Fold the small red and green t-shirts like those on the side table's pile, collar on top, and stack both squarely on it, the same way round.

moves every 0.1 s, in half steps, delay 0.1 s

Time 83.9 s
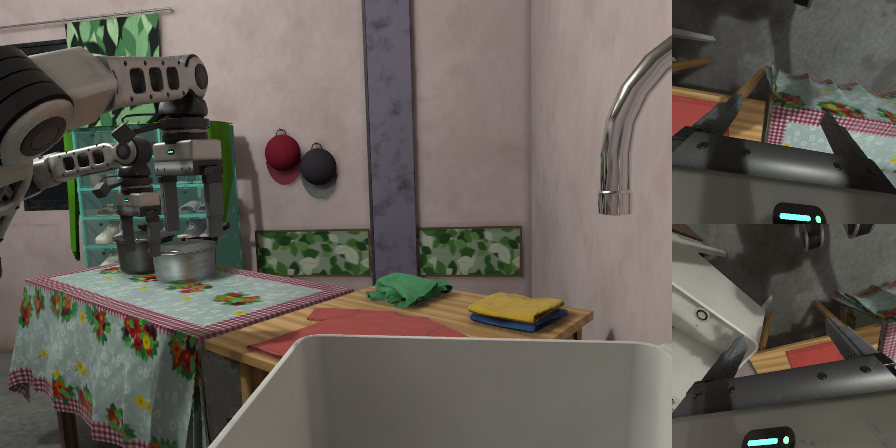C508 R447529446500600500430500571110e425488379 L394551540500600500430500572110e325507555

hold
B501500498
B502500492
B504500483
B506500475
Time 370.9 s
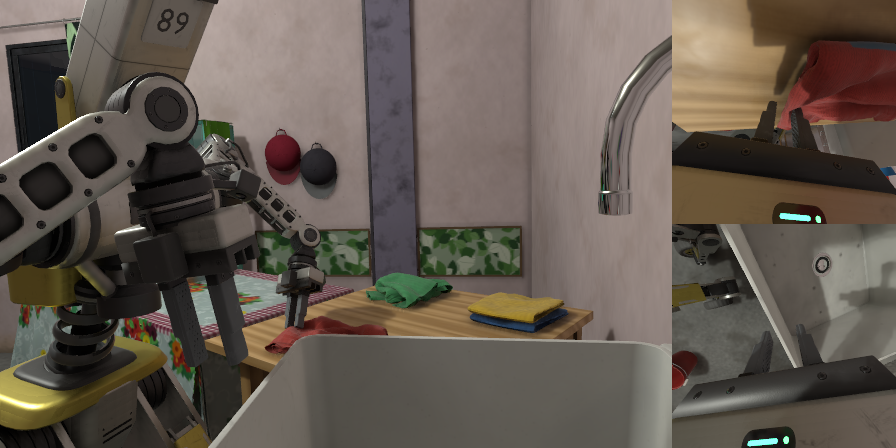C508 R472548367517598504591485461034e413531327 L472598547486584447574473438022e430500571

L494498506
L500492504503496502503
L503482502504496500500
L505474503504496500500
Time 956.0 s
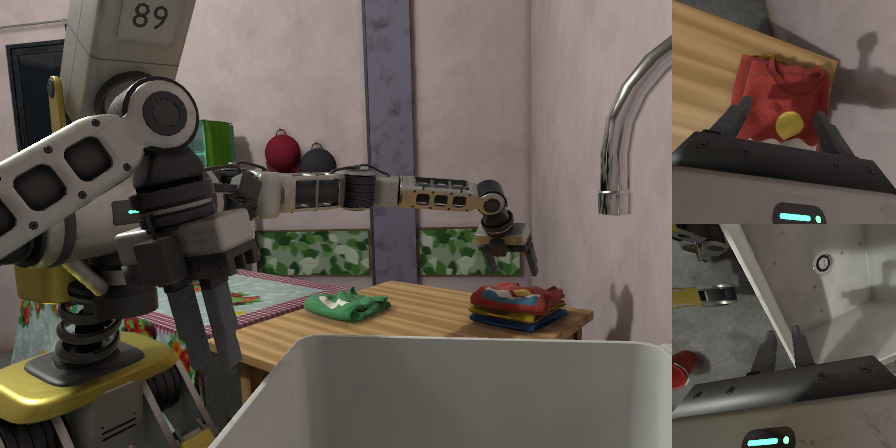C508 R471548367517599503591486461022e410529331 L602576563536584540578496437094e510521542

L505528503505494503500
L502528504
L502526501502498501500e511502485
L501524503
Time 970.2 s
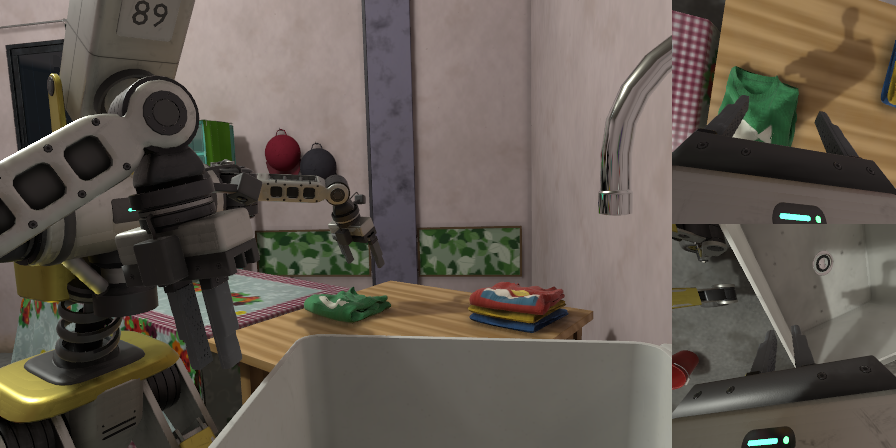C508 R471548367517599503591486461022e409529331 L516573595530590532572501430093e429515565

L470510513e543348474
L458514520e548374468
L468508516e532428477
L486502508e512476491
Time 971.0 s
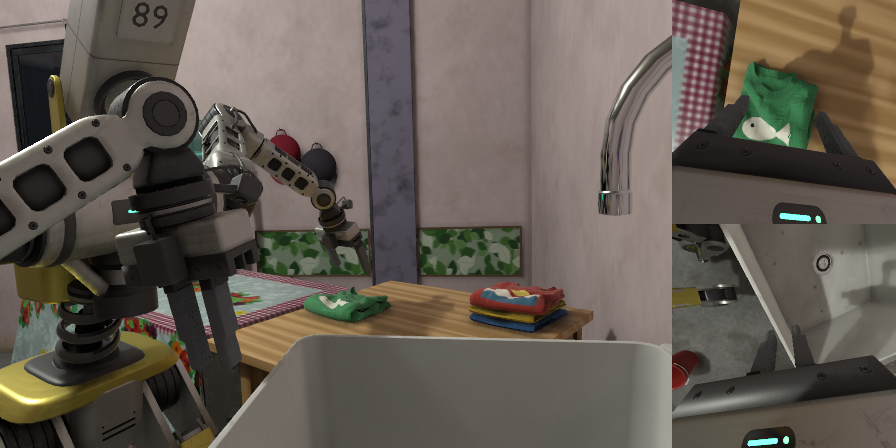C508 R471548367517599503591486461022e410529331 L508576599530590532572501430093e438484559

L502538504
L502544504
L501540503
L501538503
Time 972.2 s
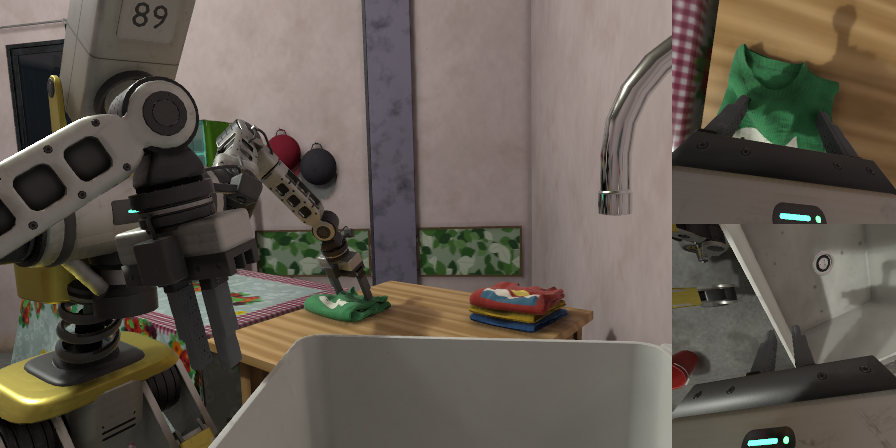C508 R471548367517599503591486461022e410529331 L509595600530590532572501430093e447493564

L500518500
L500516500
L500516500e500514504
Le498510503
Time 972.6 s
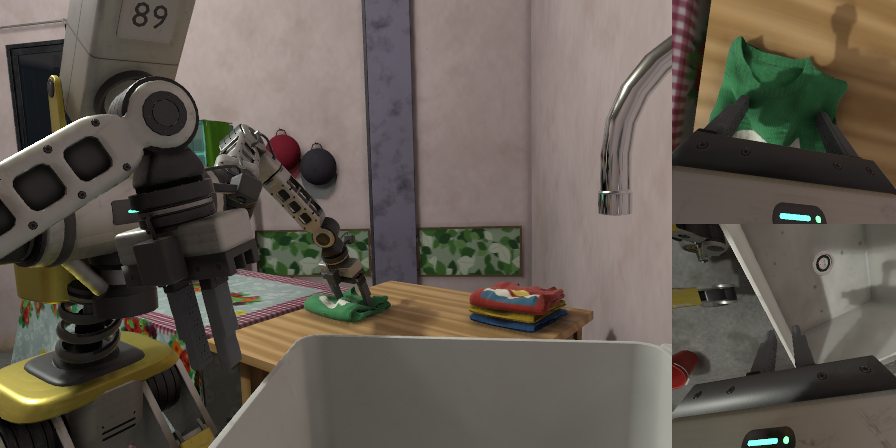C508 R471548367517599503591486461022e410529331 L509599600530590532572501430093e448496565

L498504499499500502500
hold
hold
hold
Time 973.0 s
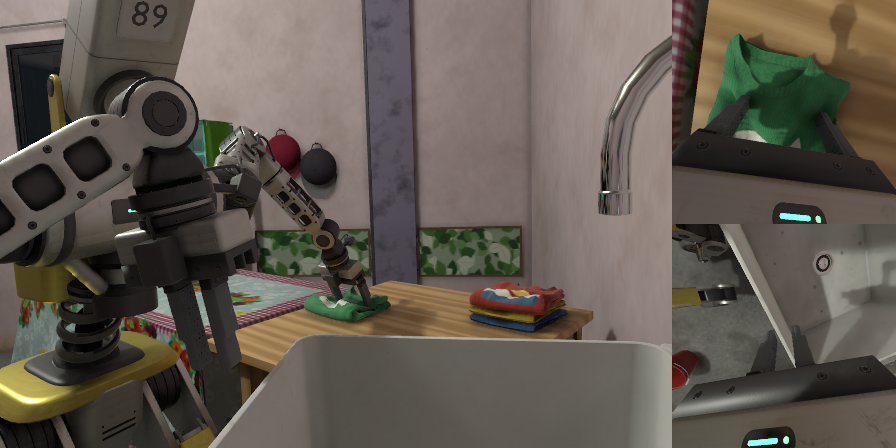C508 R471548367517599503591486461022e409529331 L509600600530590531572500430093e448497565

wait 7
L507504504
L521504508
L529504510
L533504510
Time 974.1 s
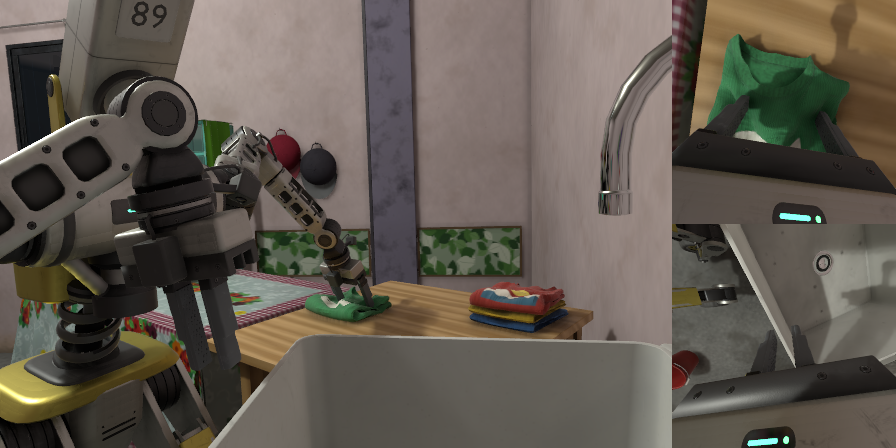C508 R471548367517599503591486461022e409529331 L510600601530590531572500430093e449497566

L531504511503500499500
L532504509
L533504510
L533504510
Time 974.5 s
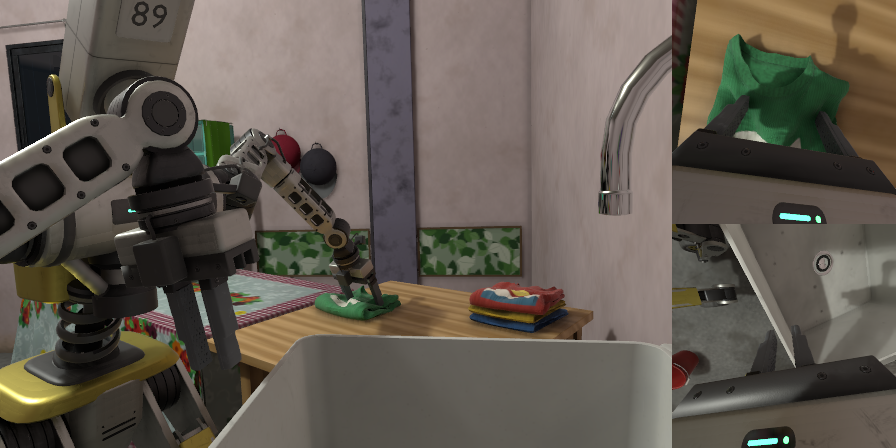C508 R471548367517599503591486461022e409529331 L517600603530590532572500430093e454499566

L532504509
L532504509
L533504507501500498500
L533506507
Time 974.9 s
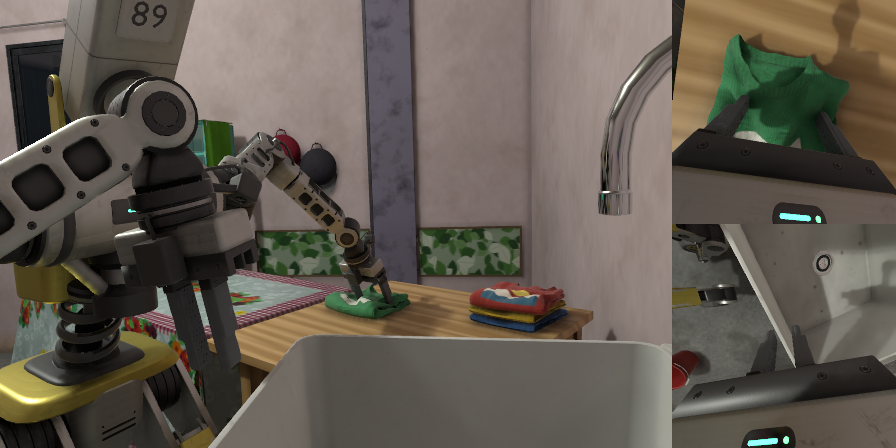C508 R471548367517599503591486461022e409529331 L523600605530590532572501430093e459501567

L533504507
L534504506502500501500
L532504505
L532504505
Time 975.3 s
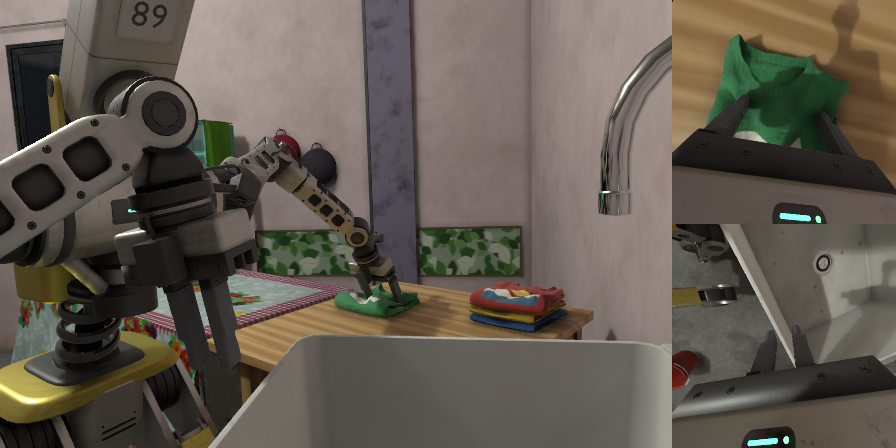C508 R471548367517599503591486461022e409529331 L530600606531589533572500431093e463504567

L523504504
hold
hold
L503506499
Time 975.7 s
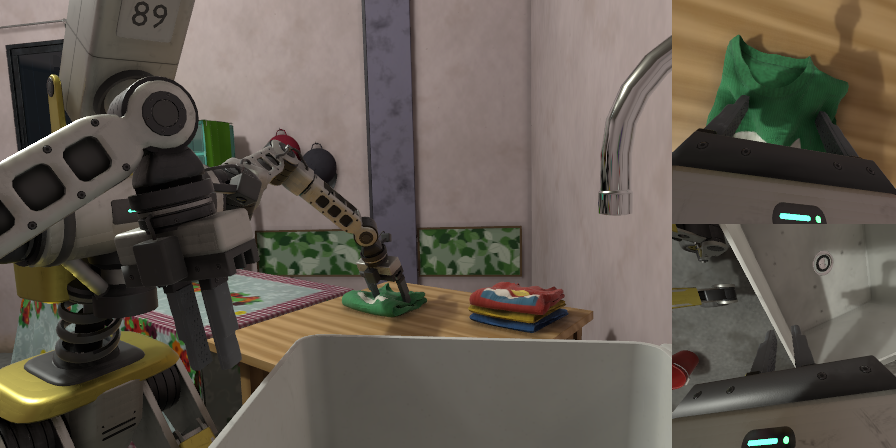C508 R471548367517599503591486461022e409529331 L534600607531589533572500431093e466505567

hold
L511504502
L522504501503500499500
L529506503
L529504503
L529506503
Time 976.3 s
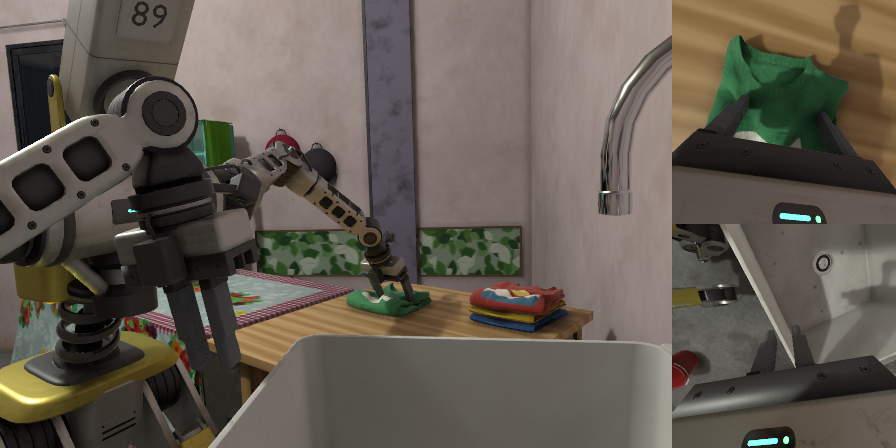C508 R471548367517599503591486461022e409529331 L538600607532589534572501431093e468507566

L530506504
L530504504
L530504504
L529506503
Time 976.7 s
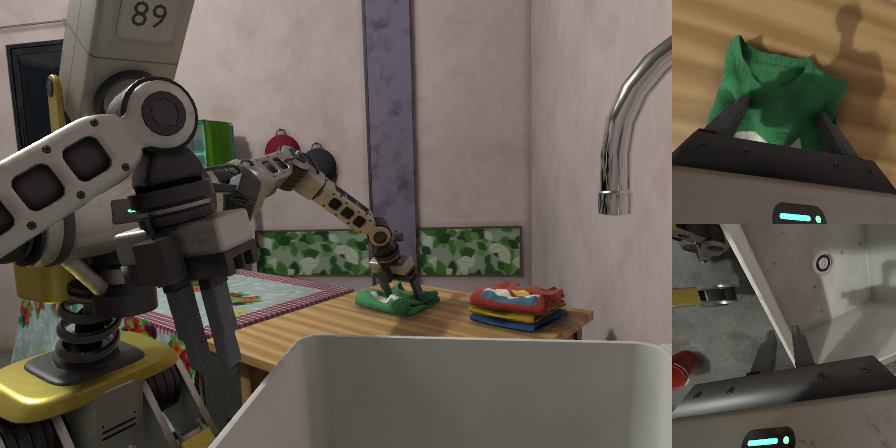C508 R471548367517599503591486461022e409529331 L544600608532589534572500431093e472509566

L529506503501500498500
L530504501
L530504504
L531506502502500501500
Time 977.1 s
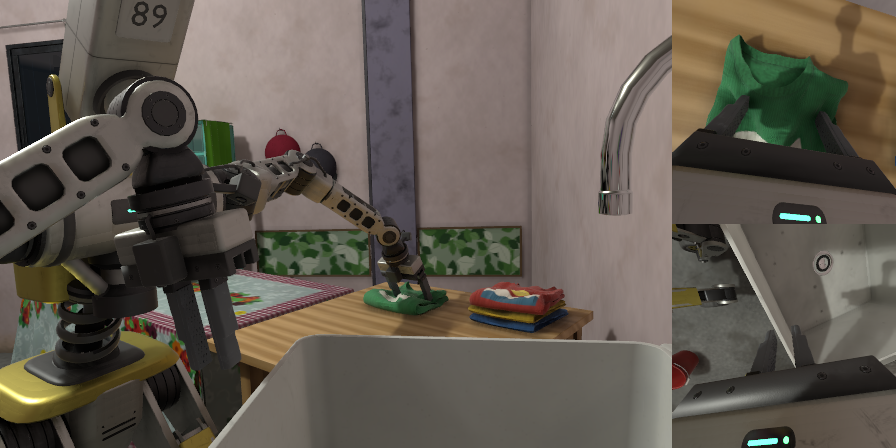C508 R471548367517599503591486461022e409529331 L549600608533588534572500431093e477512565

L529506503
L529504503
L530506504
L530506504
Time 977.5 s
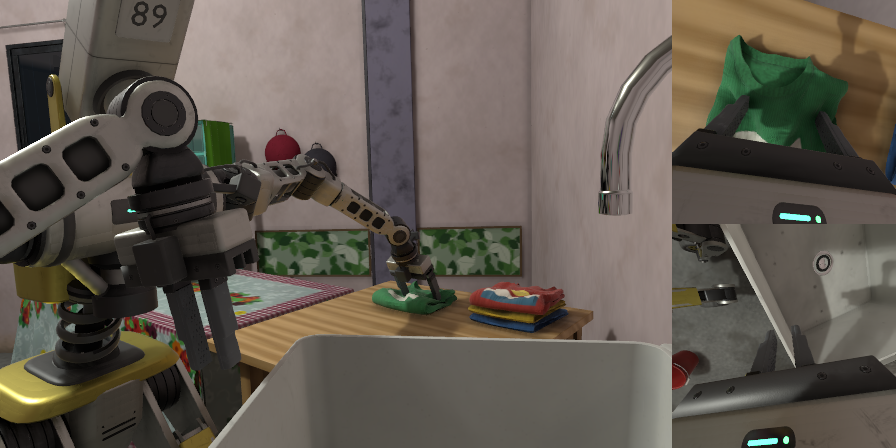C508 R471548367517599503591486461022e409529331 L555600609533588535572500431093e482515563

L530504501
L530506501501500498500
L529506503
L521504503
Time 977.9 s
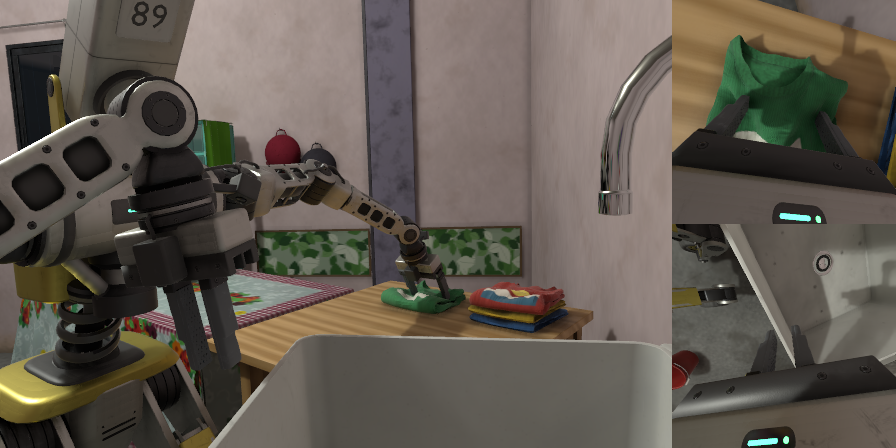C508 R471548367517599503591486461022e409529331 L561600610533588535572500431093e487518560

hold
hold
hold
L499486497
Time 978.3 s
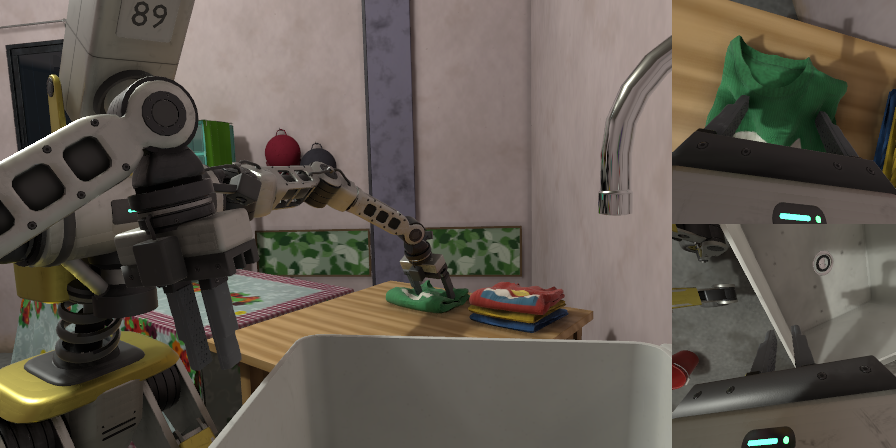C508 R471548367517599503591486461022e409529331 L564600610534587535572500431093e490519559

L499470495502500501500
L498462496
L498462496
L496468495
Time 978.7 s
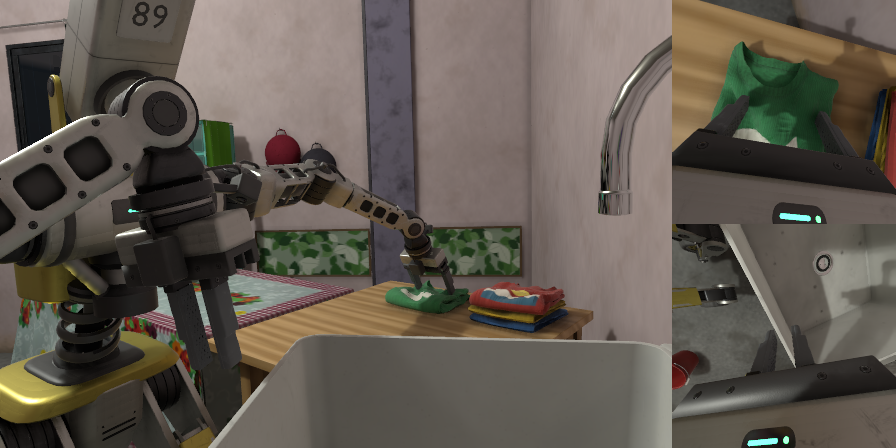C508 R471548367517599503591486461022e409529331 L564595609533587535572500431093e486517561

L497476494503500499491
L500482493
L502486492503500499490
L505490487503500502500
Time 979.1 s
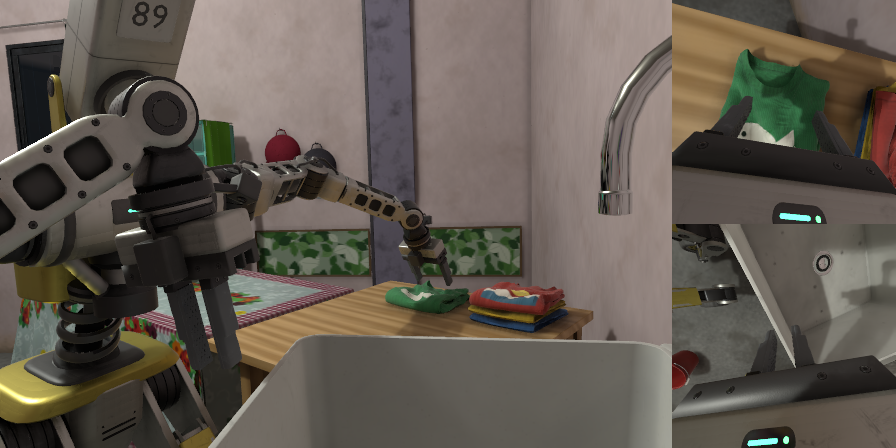C508 R471548367517599503591486461022e410529331 L563589608534587537572501431084e483514563

L510492483503500502491
L515492478
L517494475503500502491
L520494473
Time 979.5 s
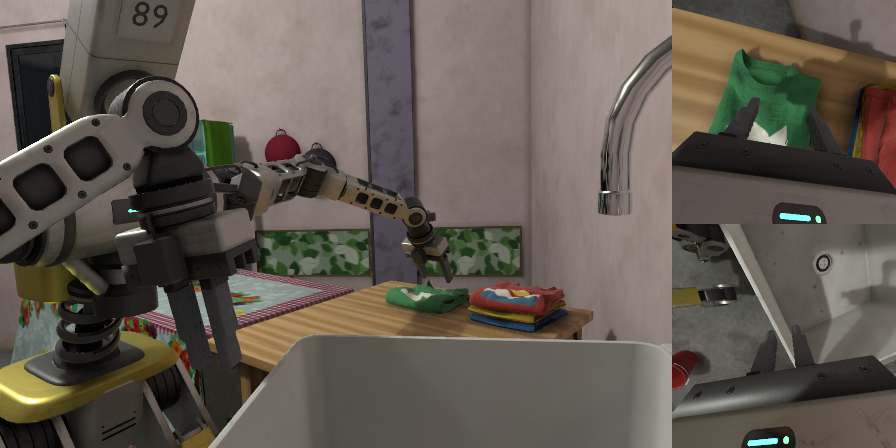C508 R471548367517599503591486461022e410529331 L565587604533586539572504431057e483514562

L521496471503500502491
L524496470504500500500
L524498470
L516500479
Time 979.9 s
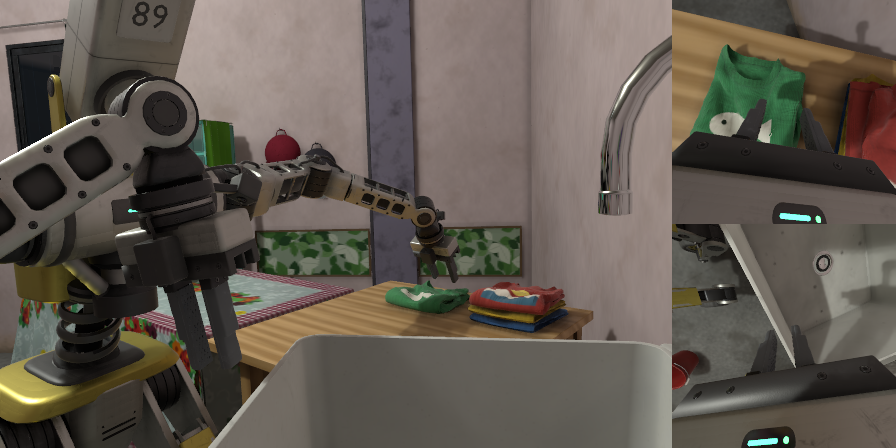C508 R471548367517599503591486461022e410529331 L570586598532585541572506431048e486514561

hold
hold
hold
L503510499
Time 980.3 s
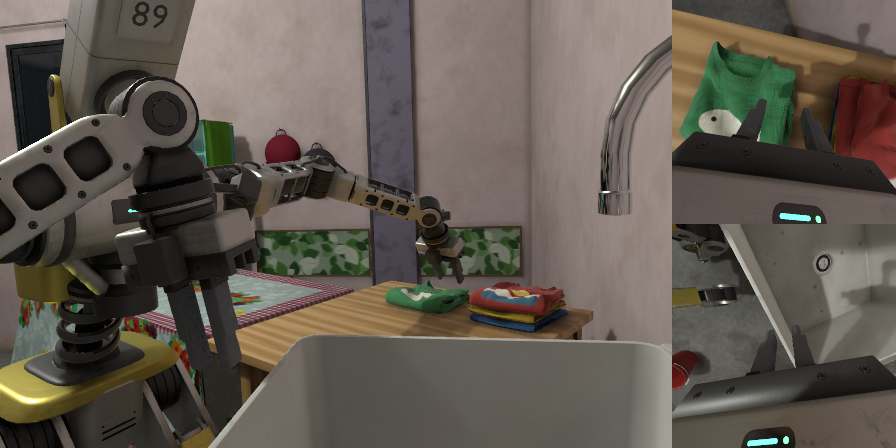C508 R471548367517599503591486461022e409529331 L572586596532585542572506431048e487515560

L505520499502500501503
L508524498
L504522500500500500500
L503522499
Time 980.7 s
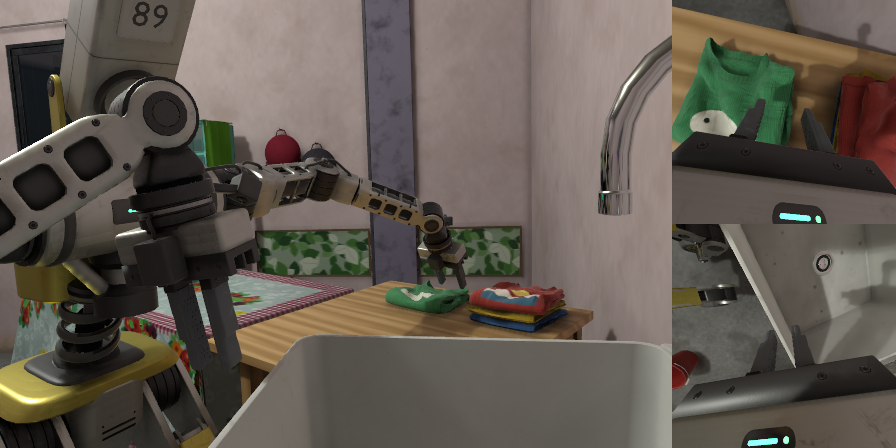C508 R471548367517599503591486461022e409529331 L573590596532585542572507431051e489516559

L502522501
L502524501
L500524500
L500522500
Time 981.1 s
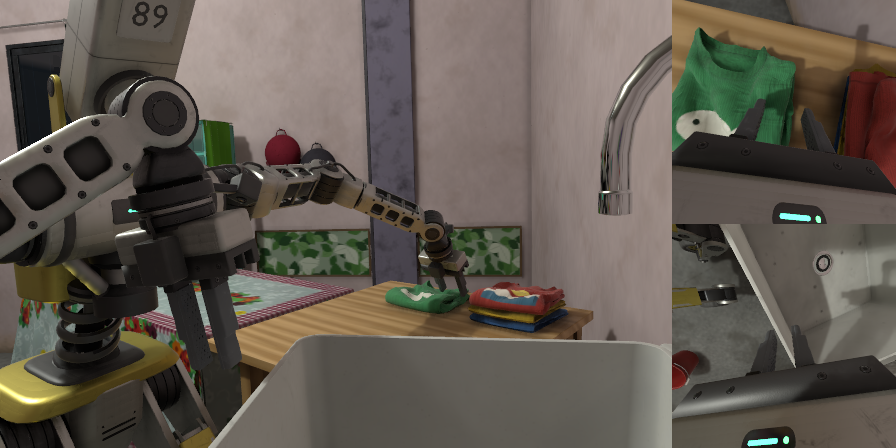C508 R471548367517599503591486461022e409529331 L573595596532585542572507431051e492517558

L500522500
L500522500
L500520500
L499512502
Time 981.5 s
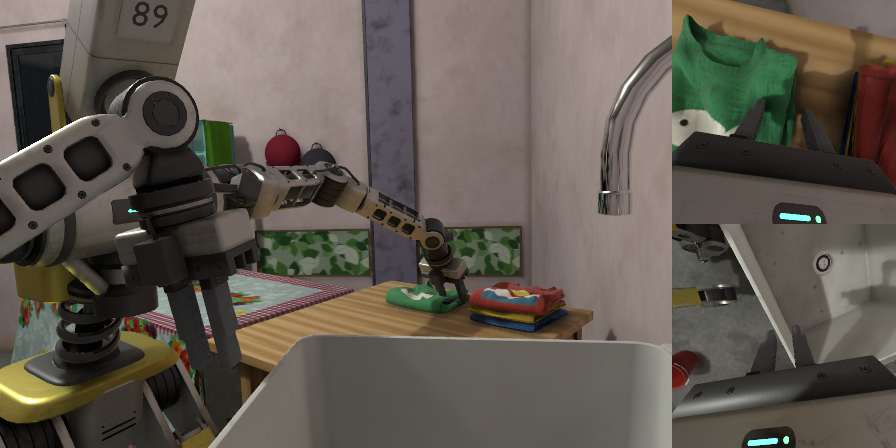C508 R471548367517599503591486461022e409529331 L573599596532585542572507431051e494519557

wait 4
L501504498
hold
L500504500
L500504500
L500506500
hold
hold
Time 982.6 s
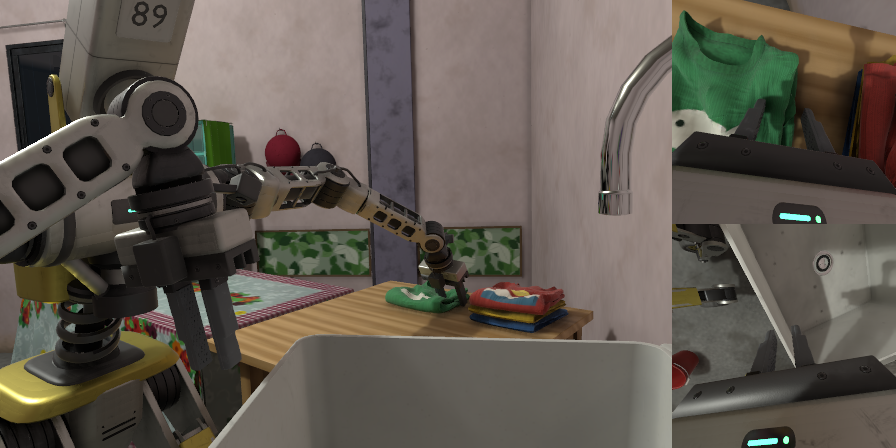C508 R471548367517599503591486461022e409529331 L573601596532585542572507431051e495519556

hold
hold
L500506500
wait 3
L497506501
L496506502498500499493
L494506506
L495506504497500501494
L494506503499500502500
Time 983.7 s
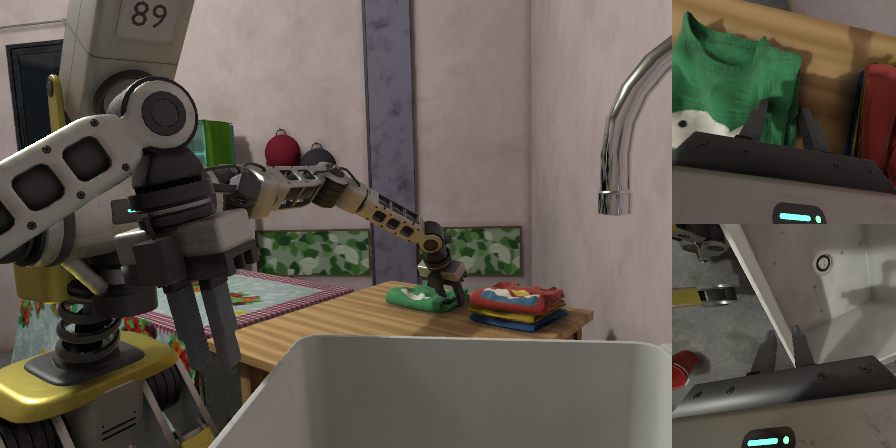C508 R471548367517599503591486461022e409529331 L573600596532585542572506431044e494519556

L495506504500500500494
L494506506
L494508503499500502494
L493508505
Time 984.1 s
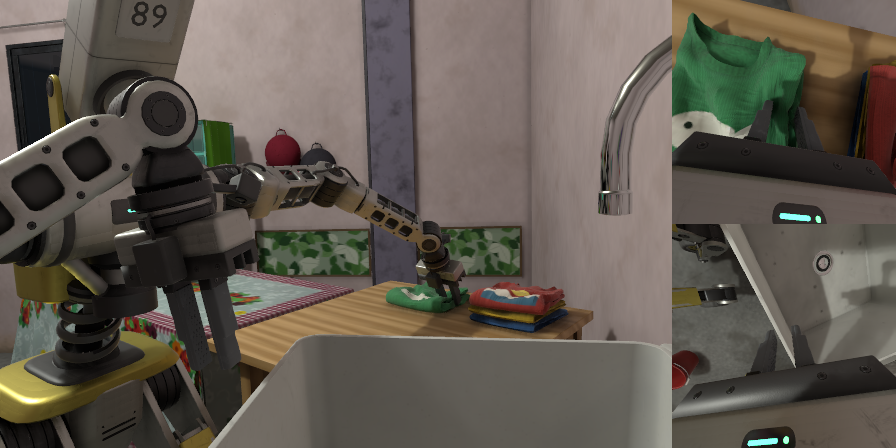C508 R471548367517599503591486461022e409529331 L572600597532585542572507431032e494519557

L494508506499500502494
L492508507
L493508505500500500494
L493508505
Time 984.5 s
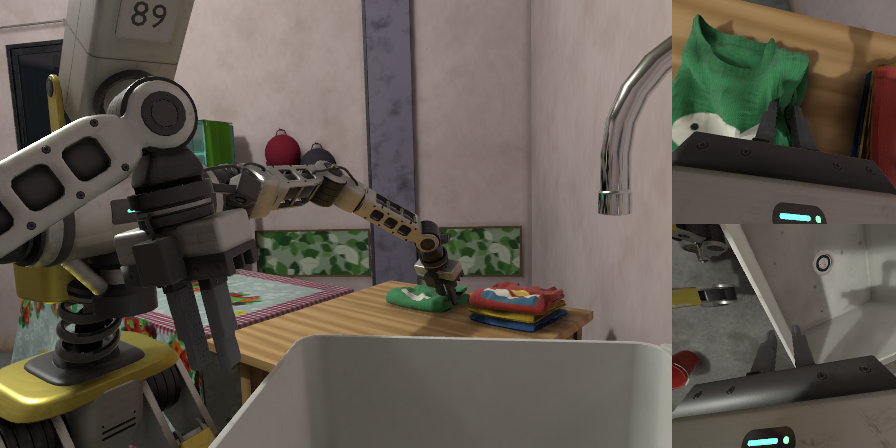C508 R471548367517599503591486461022e409529331 L571600598532585542572507431020e493518557

L495508504499502502493
L495508504499500502493
L495510504499500502500
hold
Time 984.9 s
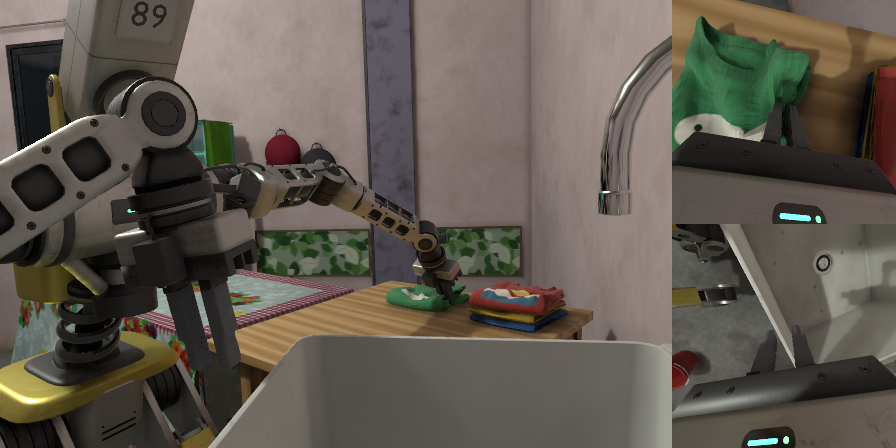C508 R471548367517599503591486461022e409529331 L570600599533585542572506431008e492518558

L496508502
hold
hold
hold
hold
L497510501
hold
hold
hold
L497508501
hold
L497510501
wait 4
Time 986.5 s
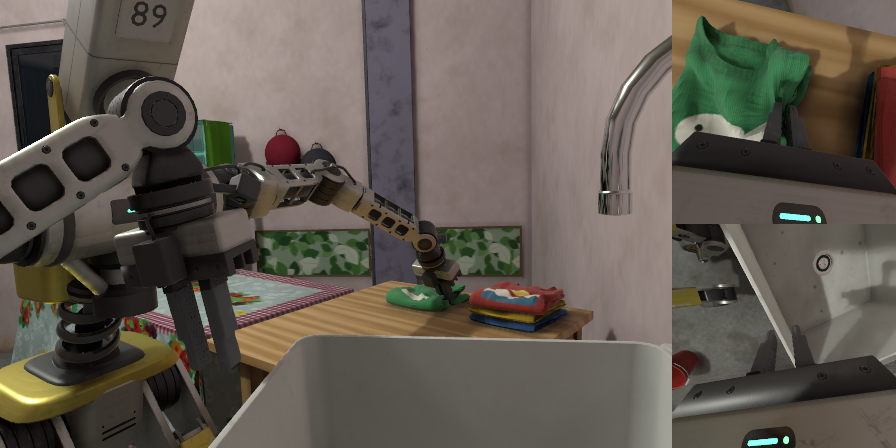C508 R471548367517599503591486461022e409529331 L570600599533585542572506431008e492518558

L497508501
hold
L497510501
hold
hold
hold
hold
hold
hold
L497508501
hold
L497510501
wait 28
L497508501
L496506502497500501500
L496502502
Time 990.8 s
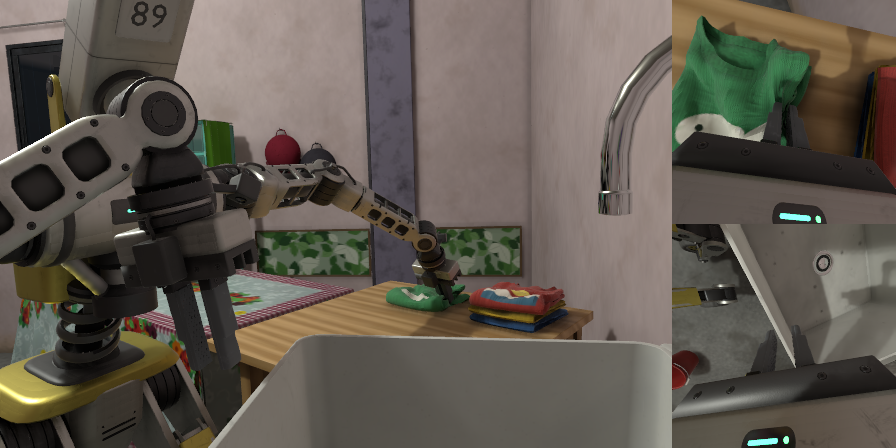C508 R471548367517599503591486461022e409529331 L570600599533585542572506431008e492518558

L496494502496500500500
L497486501497500498500
L497478501497498498500
L499474502497498498500
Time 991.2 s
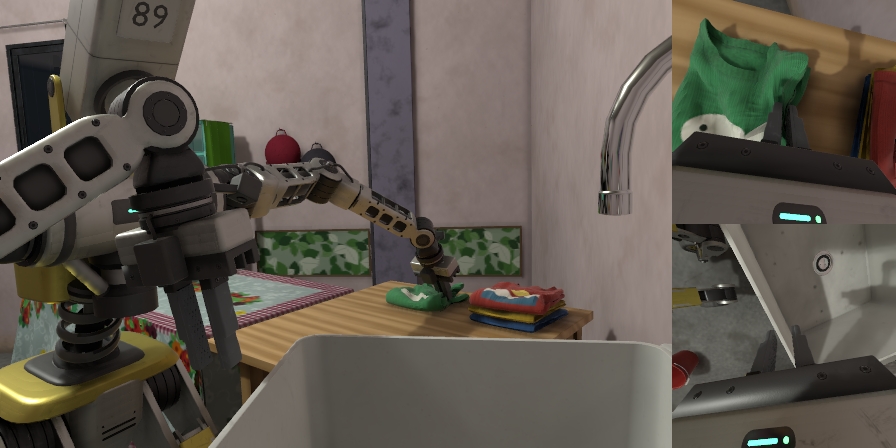C508 R471548367517599503591486461022e410529331 L569598599534585540572504431008e490517559

L499468502497500498500
L499468502497500498500
L500480500
L500494500498500499500
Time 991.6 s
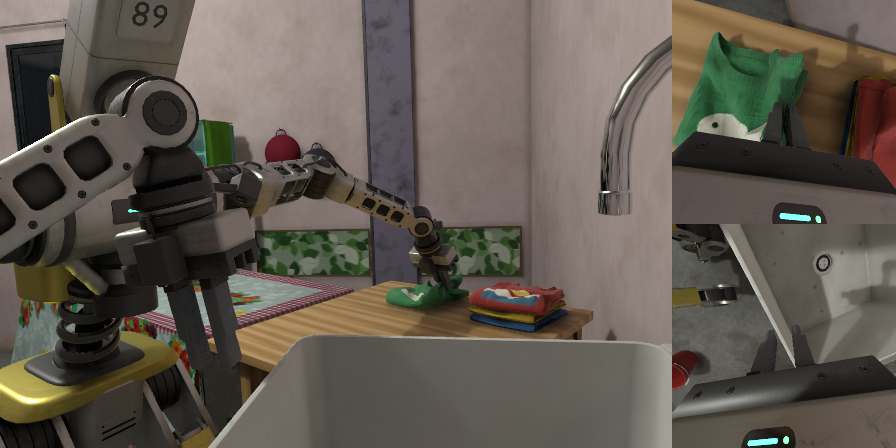C508 R471548367517599503591486461022e410529331 L569592600535586538573501431008e487514560

hold
hold
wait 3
L500500500500500500497
hold
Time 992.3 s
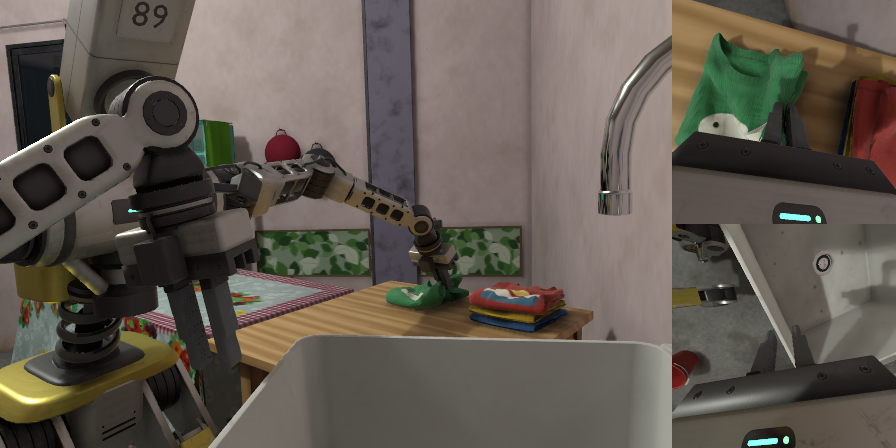C508 R471548367517599503591486461022e409529331 L569591600535586537573500431007e487514561

hold
hold
L500500500500500500497
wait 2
L501486498
L503472499498500499500
L504468498
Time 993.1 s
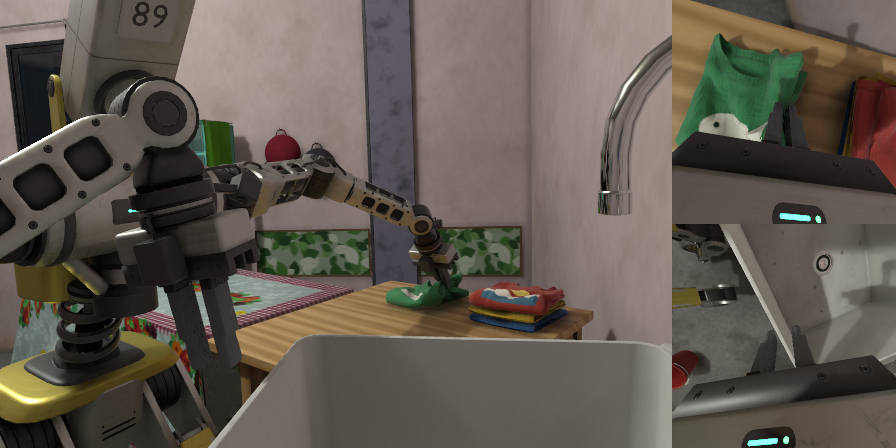C508 R471548367517599503591486461022e409529331 L569590600535586538573501431006e486514561

L505472496499500497500
L506474494
L505474496498500499500
L506476494497500498500
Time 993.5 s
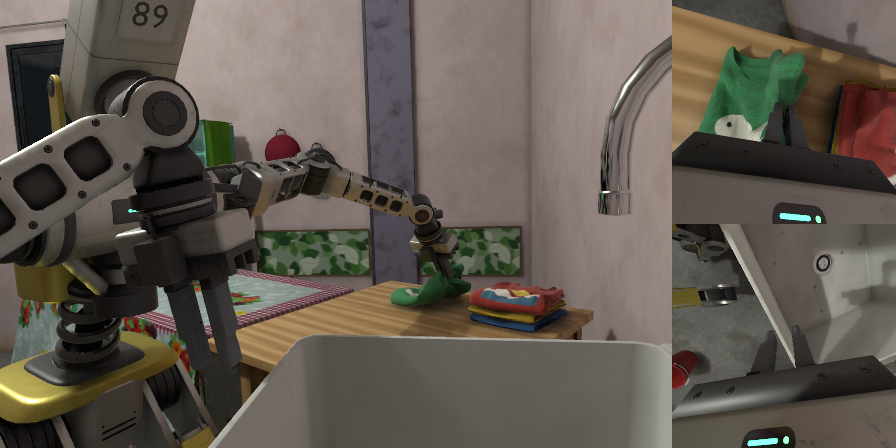C508 R471548367517599503591486461022e409529331 L570584599536586537573499431006e484512562

L507480492
L510482490499500497500
L511484488499500497500
L514486487
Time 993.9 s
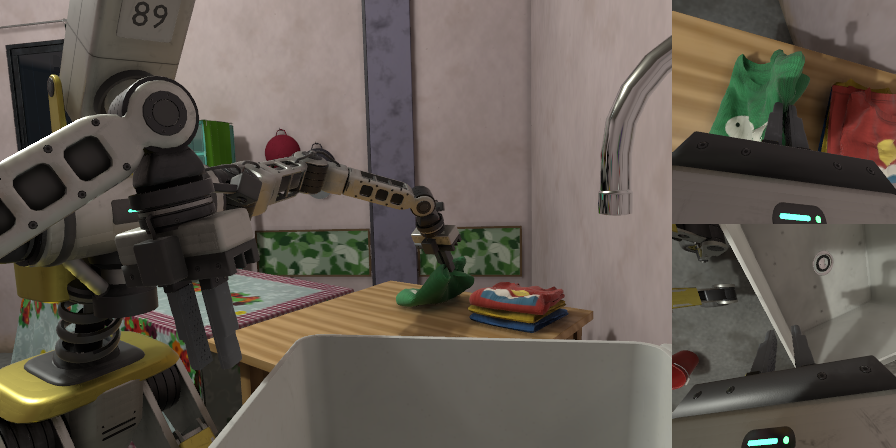C508 R471548367517599503591486461022e409529331 L571579597537586536573497431006e484512562

L516486484497500498500
L520488481
L520488481498500496500
L521488480
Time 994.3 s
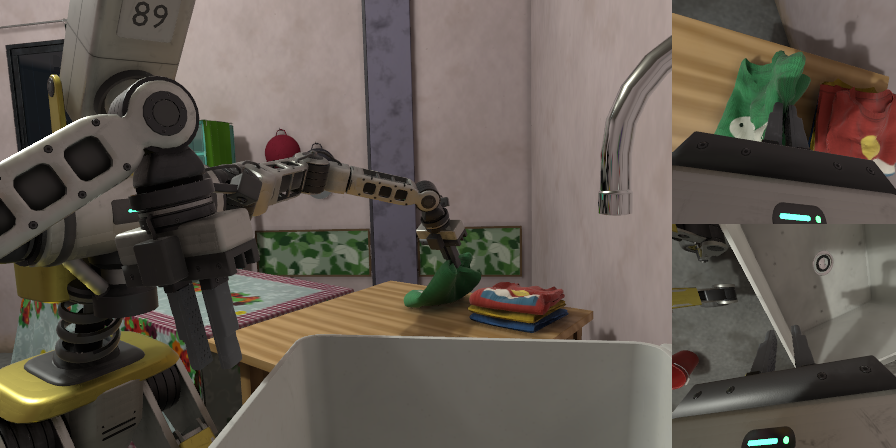C508 R471548367517599503591486461022e409529331 L575576594538586534573495431006e485512561

L521490480
L521490480498500499500
L518490480497500498500
L518492480
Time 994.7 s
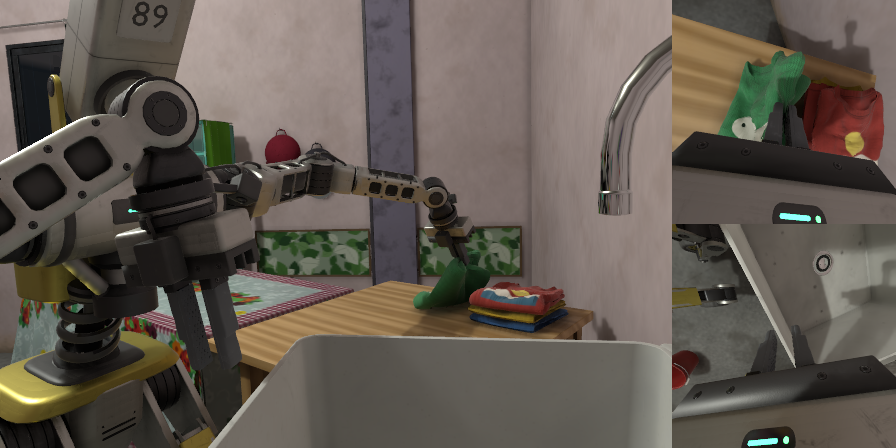C508 R471548367517599503591486461022e409529331 L579574590539586534573494431006e488513560

L519492483499500497500
L520492481499500497500
L518492480
L520492481498500499500
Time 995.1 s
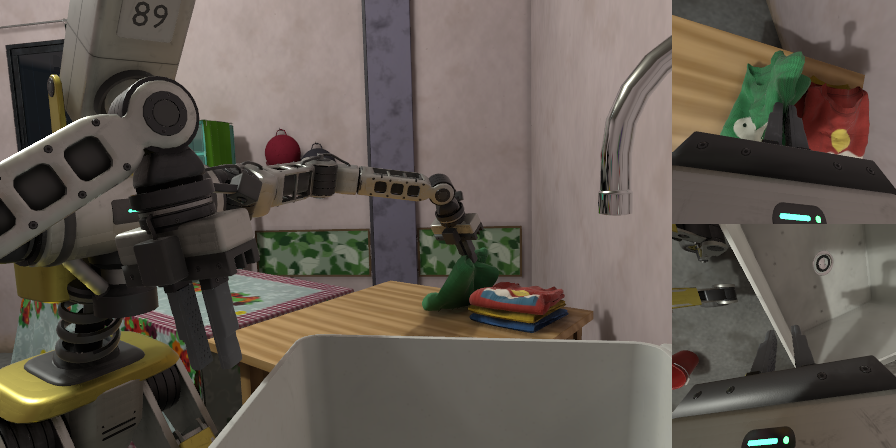C508 R471548367517599503591486461022e409529331 L583572586541585533572492432006e490515559

L519494483497500498500
L520494481
L518494480499500497500
L519494479499500497500
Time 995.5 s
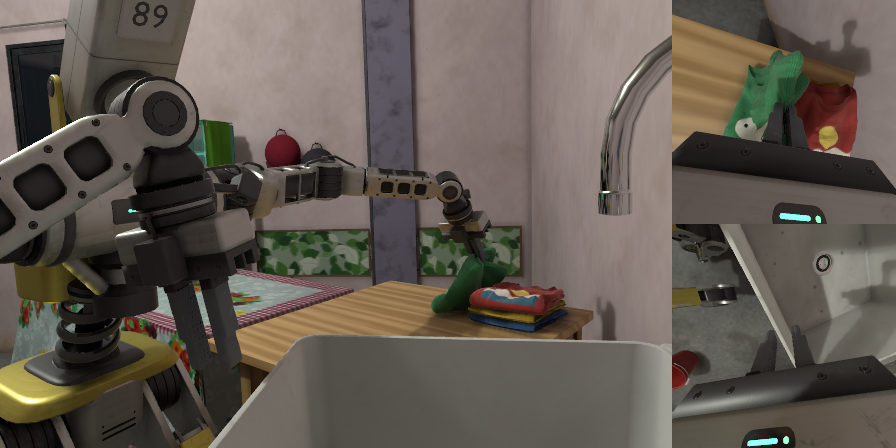C508 R471548367517599503591486461022e409529331 L587571582541586531572490432006e493516557

L519496483
L512498491498500499500
hold
hold
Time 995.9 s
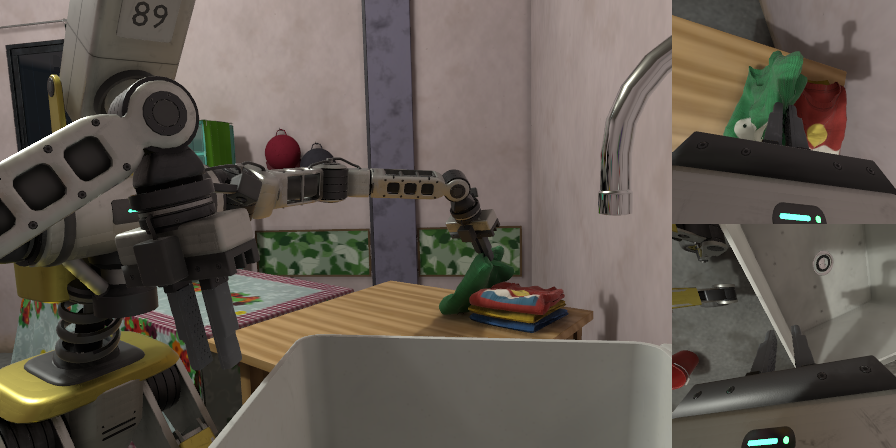C508 R471548367517599503591486461022e409529331 L591570578542585531572489432006e496517555

hold
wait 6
L506494494499500497500
L512488486
L516486484497500498500
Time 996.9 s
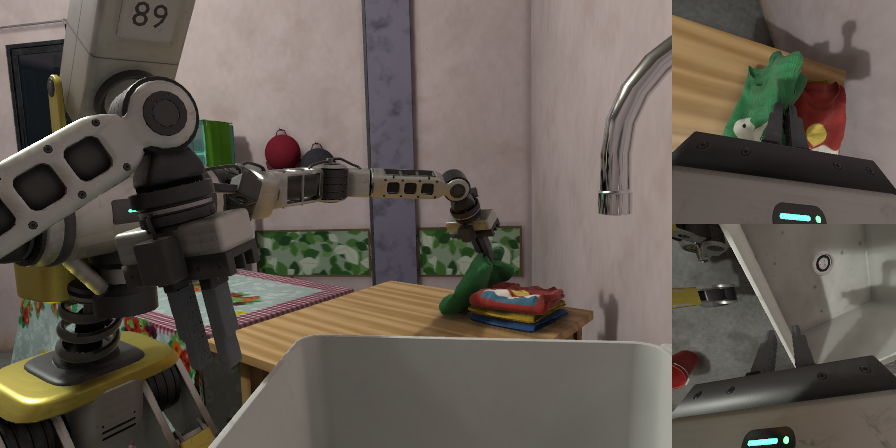C508 R471548367517599503591486461022e409529331 L591569578543585530572488432006e496517555

L516486484497500498500
L515488486498500496500
L515488486498500496500
L518490485
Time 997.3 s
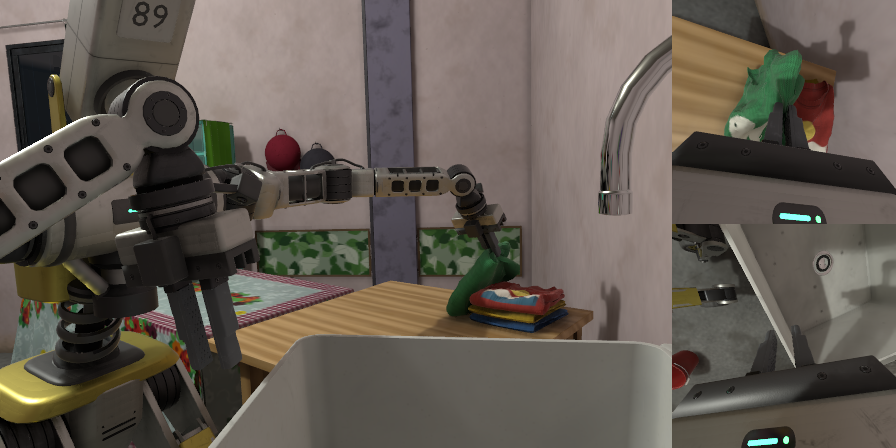C508 R471548367517599503591486461022e409529331 L595566574544585529572485432006e499518553

L518490485498500496500
L516490484
L516492484498500496500
L517494482
